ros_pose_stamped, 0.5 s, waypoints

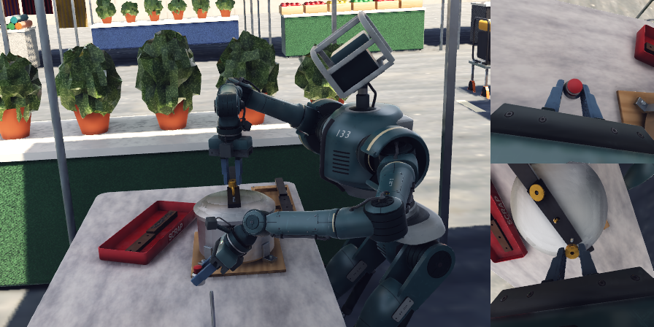R 437 20 244, -1 -1 -100, -81 59 0, 24. L 597 220 80, 68 -30 -67, -40 -92 0, 31. Base. Camera 887 1583 793, -28 -91 -30, -95 31 -5
right_pose: {position: {x: 0.4371, y: 0.0197, z: 0.2443}, orientation: {x: 0.453, y: -0.892, z: 0.002, w: 0.006}}
right_gripper: {position: 0.0243}
left_pose: {position: {x: 0.5970, y: 0.2200, z: 0.0804}, orientation: {x: 0.894, y: -0.185, z: 0.399, w: 0.085}}
left_gripper: {position: 0.0313}
base: {forward: 0.0000, left: 0.0000, turn_left: 0.000}

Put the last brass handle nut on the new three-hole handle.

right_pose: {position: {x: 0.4377, y: 0.0186, z: 0.2231}, orientation: {x: 0.451, y: -0.892, z: 0.001, w: 0.006}}
right_gripper: {position: 0.0000}
left_pose: {position: {x: 0.5968, y: 0.2201, z: 0.0808}, orientation: {x: 0.894, y: -0.185, z: 0.399, w: 0.085}}
left_gripper: {position: 0.0001}
